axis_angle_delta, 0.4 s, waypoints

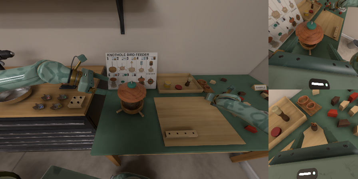R 657 -443 71, 74 -26 -62, -33 -94 0, 67. L 450 206 261, 43 -71 -56, -86 -51 -2, 100. Base. Camera 148 15 554, 71 13 -70, 18 -98 0

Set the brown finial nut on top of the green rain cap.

right position: 2.3 -0.9 -2.2; rotation: -0.69 -0.10 0.71 0.7; gripper: 5.3
left position: 0.0 0.0 0.0
base: 0.0 0.0 0.0
